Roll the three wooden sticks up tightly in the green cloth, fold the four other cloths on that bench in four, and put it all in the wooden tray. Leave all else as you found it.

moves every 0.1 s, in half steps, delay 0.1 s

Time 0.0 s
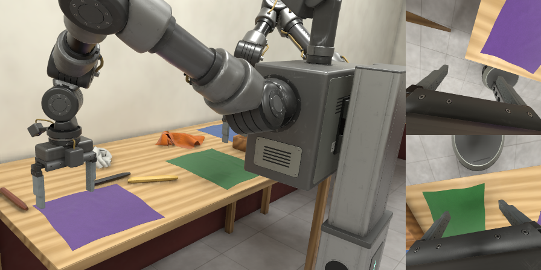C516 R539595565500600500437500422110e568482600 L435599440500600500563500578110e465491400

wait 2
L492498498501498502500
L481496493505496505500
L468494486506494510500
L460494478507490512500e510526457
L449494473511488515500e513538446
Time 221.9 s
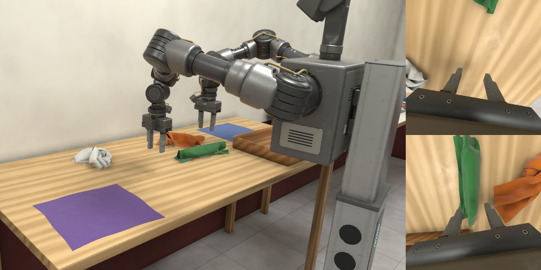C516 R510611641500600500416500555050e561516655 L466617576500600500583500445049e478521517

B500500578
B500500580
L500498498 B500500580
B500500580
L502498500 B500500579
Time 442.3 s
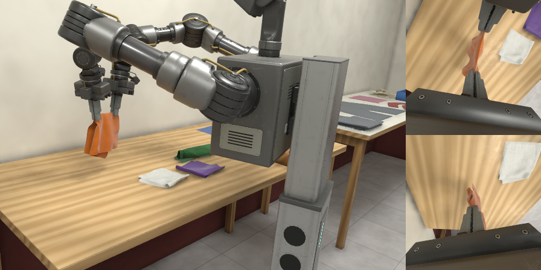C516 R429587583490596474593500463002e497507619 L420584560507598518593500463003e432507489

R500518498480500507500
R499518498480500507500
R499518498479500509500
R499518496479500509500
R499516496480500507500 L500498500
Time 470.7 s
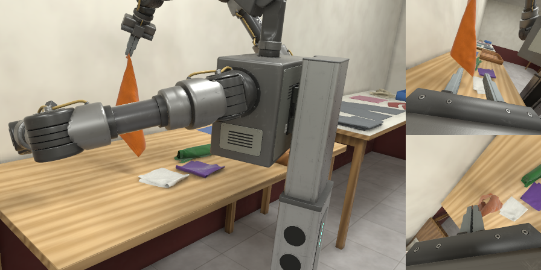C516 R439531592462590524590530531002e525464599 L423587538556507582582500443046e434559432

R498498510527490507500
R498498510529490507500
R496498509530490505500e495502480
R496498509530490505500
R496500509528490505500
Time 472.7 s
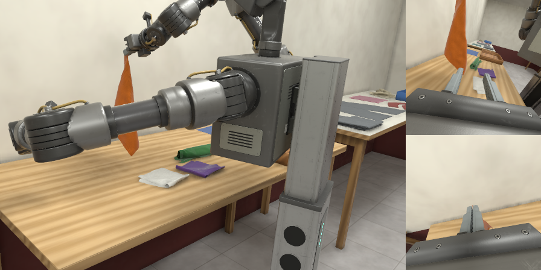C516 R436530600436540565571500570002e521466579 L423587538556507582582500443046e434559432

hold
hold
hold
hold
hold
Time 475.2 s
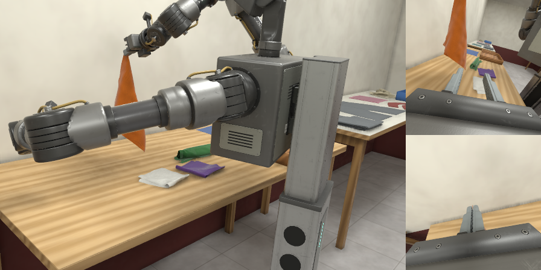C516 R436530600436540565571500570002e521466579 L423587538556507582582500443046e434559432

hold
hold
hold
hold
hold
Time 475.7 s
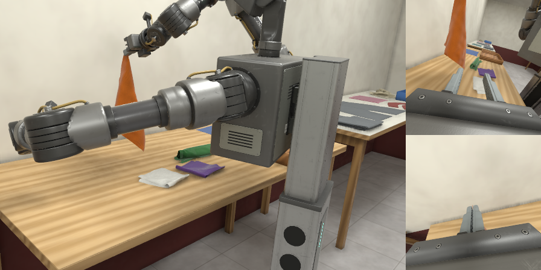C516 R436530600436540565571500570002e521466579 L423587538556507582582500443046e434559432

hold
hold
hold
hold
hold
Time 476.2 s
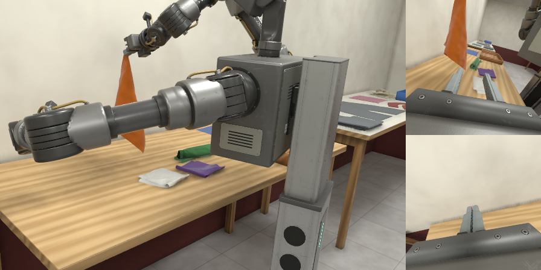C516 R436530600436540565571500570002e521466579 L423587538556507582582500443046e434559432

hold
hold
hold
hold
hold
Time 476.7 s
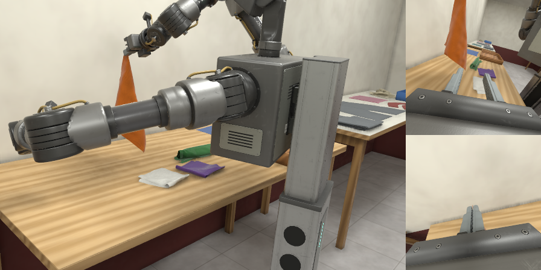C516 R436530600436540565571500570002e521466579 L423587538556507582582500443046e434559432

hold
hold
hold
hold
hold
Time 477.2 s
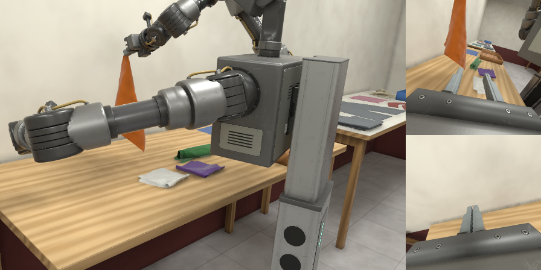C516 R436530600436540565571500570002e521466579 L423587538556507582582500443046e434559432

hold
R500500500500496500500
R500500498500494502500e500498518
R500498498501488504500e500500535
R501500496503484505500
R501500496502478507500
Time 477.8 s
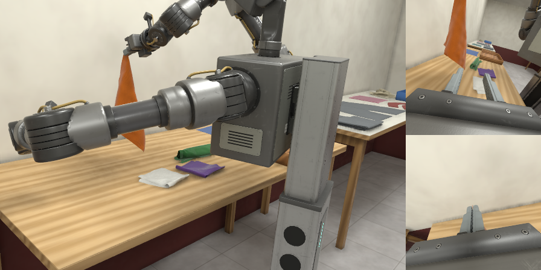C516 R436530599433539563568501573002e522465583 L423587538556507582582500443046e434559432

R501498494504474509500
R502498492504472509500
R502500492504472507500
R499500494502474507500
R499500496502474509500
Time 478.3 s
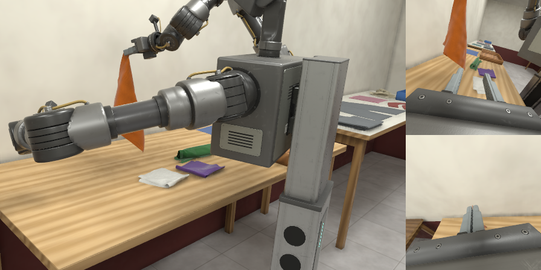C516 R436530598418533548551502586002e525464592 L423587538556507582582500443046e434559432

R499500494504472509500
R501498494504472509500
R499500494504472507500
R499500494502472507500
R500500492502472507500
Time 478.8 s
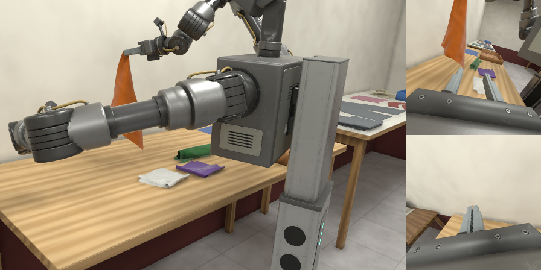C516 R436530596407525526527502596002e528465611 L423587538556507582582500443046e434559432

R502500492502472509500
R502500490502472509500e520540604
R502500490502472509500
R505500489501472506500
R505498489501472506500
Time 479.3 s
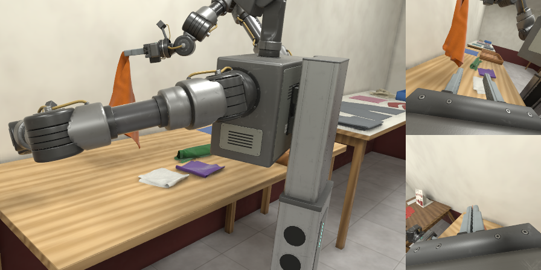C516 R436530593402518503504501600002e533476637 L423587538556507582582500443046e434559432

R505498489499470506500
R505498487499470506500
R505498487499470506500
R504498484499470506500
R504498483499470506500e517562547
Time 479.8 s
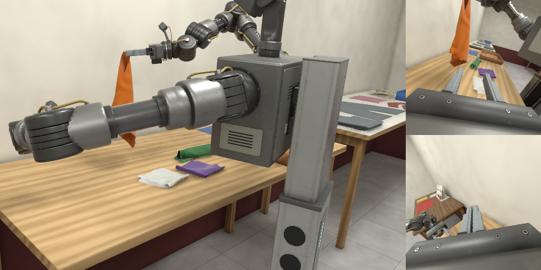C516 R437530591403514482482501598002e537492655 L423587538556507582582500443046e434559432

R506498483499470506500e516552537
R508500483499470506500e515546532
R508500485497470505500e512544528
R505498487497472505500e507538520
R505498487499472506500e504534515
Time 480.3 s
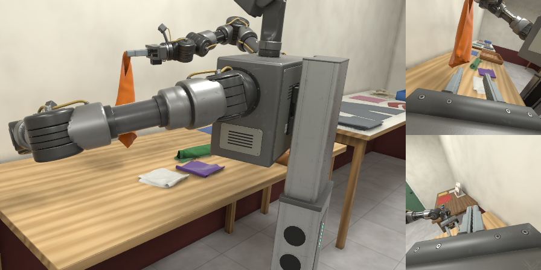C516 R439530587410509458458501591002e541505664 L423587538556507582582500443046e434559432

R505500487499472506500e503528513
R505500487499474506500
R505500489499480504500
R504500493500486502500
R503500495498490501500
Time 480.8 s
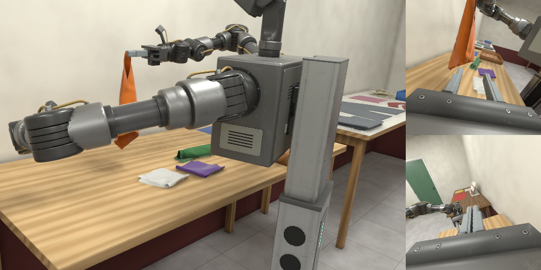C516 R440530584421504439439500579002e541512667 L423587538556507582582500443046e434559432

R503500497498492501500
R500500498
hold
hold
hold
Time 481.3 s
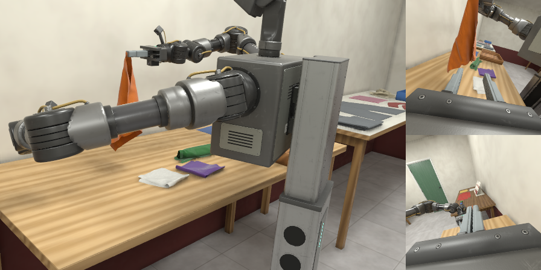C516 R440530584424503435435500576002e541513668 L423587538556507582582500443046e434559432

hold
hold
hold
hold
hold
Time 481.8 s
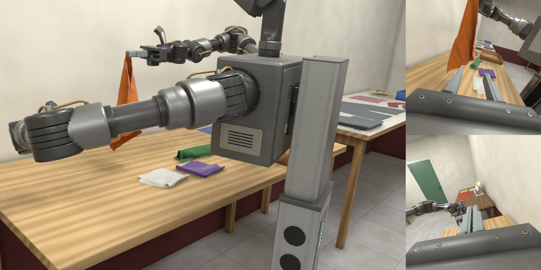C516 R440530583424503435435500576002e541513668 L423587538556507582582500443046e434559432

hold
hold
hold
hold
hold
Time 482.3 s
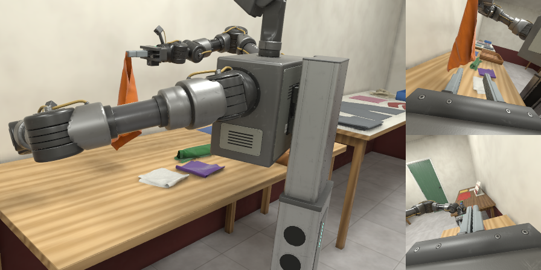C516 R440530583424503435435500576002e541513668 L423587538556507582582500443046e434559432

hold
hold
hold
hold
L502500507
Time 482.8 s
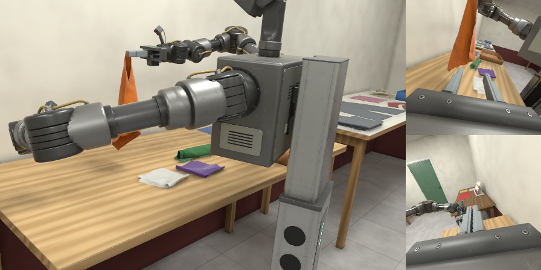C516 R440530583424503435435500576002e541513668 L423587538556507582582500443046e434559432

L503500513500504500496
L506502526500508500500
L507502539500510500492
L510502550500512500500
L511502556500512500489
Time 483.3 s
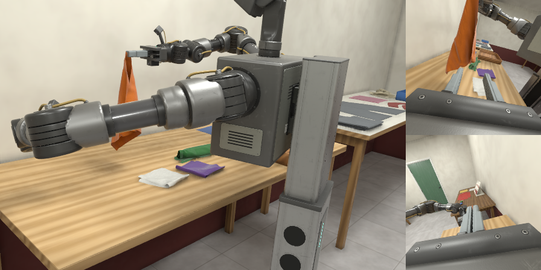C516 R440530583424503435435500576002e541513668 L424587544561507579579500439046e432559437

L515502557500512500500
L522502555500512500500
L527502548500510500500
L532502539500508500500
L530502530500506500500
